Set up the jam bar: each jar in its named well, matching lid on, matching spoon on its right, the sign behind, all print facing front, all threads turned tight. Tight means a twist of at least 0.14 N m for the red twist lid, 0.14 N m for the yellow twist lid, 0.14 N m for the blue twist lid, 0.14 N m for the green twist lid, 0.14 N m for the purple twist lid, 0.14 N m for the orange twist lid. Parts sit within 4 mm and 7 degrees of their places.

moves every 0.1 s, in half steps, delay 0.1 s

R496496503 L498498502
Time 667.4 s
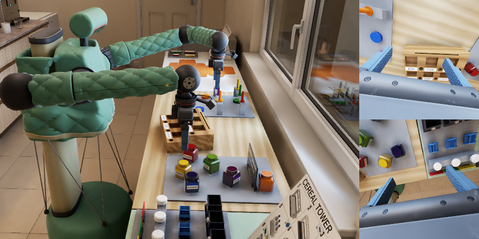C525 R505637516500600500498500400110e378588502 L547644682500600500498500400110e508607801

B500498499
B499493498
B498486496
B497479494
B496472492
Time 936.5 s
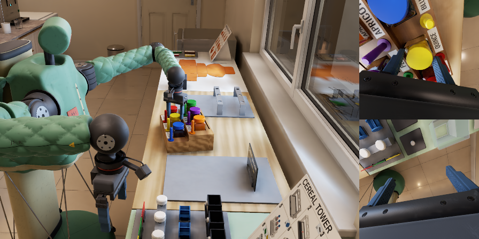C525 R461637422500600500483500401110e334590427 L495681656500600501410500543062e463629777

hold
L500498502500498500500
L500498500500500500480
hold
hold
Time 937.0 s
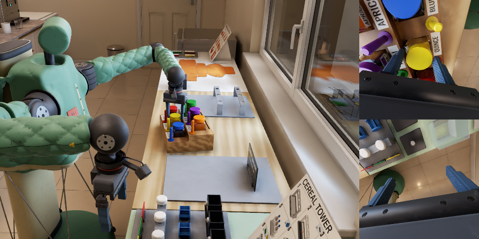C525 R461637422500600500483500401110e334590427 L495681656500600500405500530058e463630778

hold
L497498503500506500500
L497498503500532500500e506496493
L498498501500562500500
L500498502500582500500
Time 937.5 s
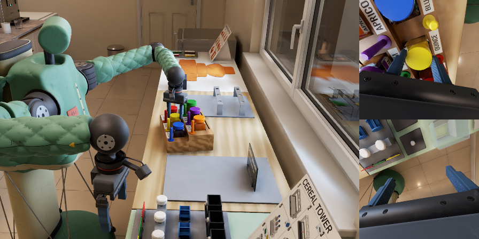C525 R461637422500600500483500401110e334590427 L495681656500600500411500546053e463629778

L500498502500590500500e505502497
L500498502500592500500
L500498502500594500500
L500498502500594498500
L500498502500592498500e505498497
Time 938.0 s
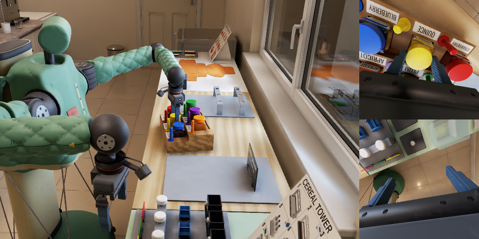C525 R461637422500600500483500401110e334590427 L495681656500600500478500597053e463630778

L500498502500582500500
L500498502500566500500
L500498502500546498500
L500498502500532498500
L500498502500528498500
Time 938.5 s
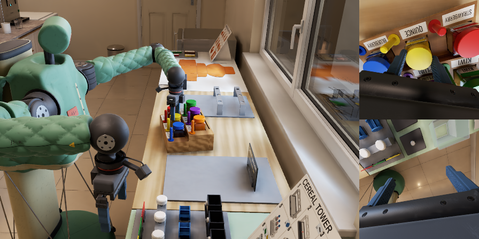C525 R461637423500600500483500401110e334590427 L495681656500600500539500592053e463630778

L500498502498526500500
L500498502498526500500
L500498502500526498500
L500498502500526498500e505498497
L500498502500526498500
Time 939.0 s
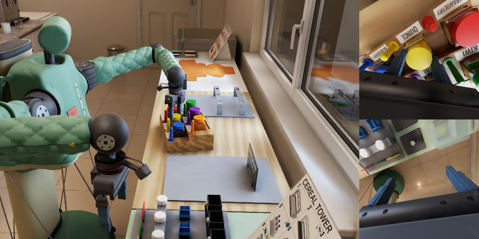C525 R461637423500600500483500401110e334590427 L495681656500600500560500580053e463631778

L500498502500520498500
L500498502500512500500
L500498502500510500500
L498498501500498500500
hold
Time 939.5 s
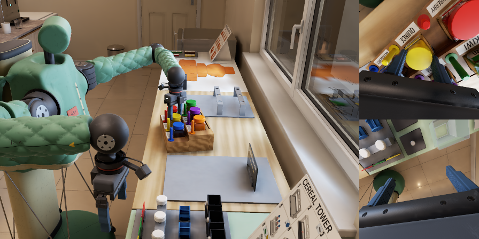C525 R461637423500600500483500401110e334590427 L495681656499600500570501571053e463631778

hold
hold
hold
L500498502500500500515
hold
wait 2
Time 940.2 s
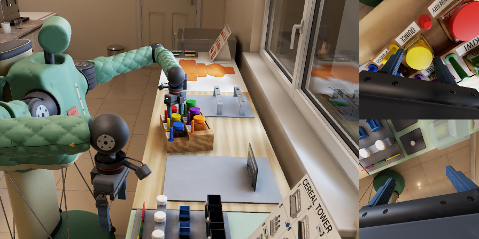C525 R461637423500600500483500401110e334590427 L495681656499600500569501573068e463631778

L497496503
L498484501
L500470500
L511446488
L525426473500498500500
L543428450500484500500e558462446
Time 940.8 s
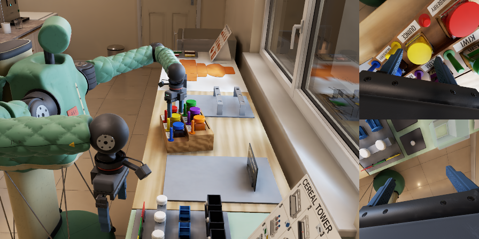C525 R461637423500600500483500401110e334590427 L496675655499600500569501573068e464629776

L559438434500468500500
L562454428500452500500
L556472435500438498472
L551480442500428498500
L546484445499422498500e545478439
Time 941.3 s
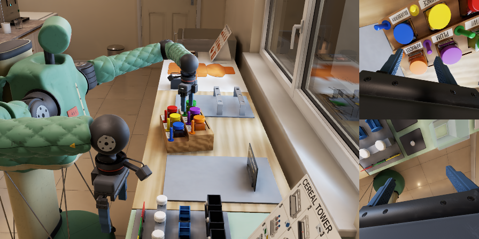C525 R461637422500600500483500401110e334590427 L511661638499600500540500592068e481620760

L545488447498420500500
L545490447500422500500
L545492447500422498500
L545494447499422498500e535484438
L545494449499420498500e533482438
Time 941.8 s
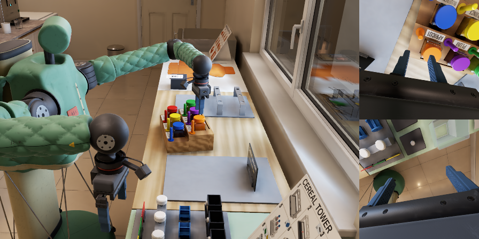C525 R461637422500600500483500401110e334590427 L524658622500600500467500594040e492616744

L545494449500418500500e534486436
L543496449500422500500e532488436
L545498449499422498500e530492433
L545496447499420498500e529490431
L545494447500422500500e527488430
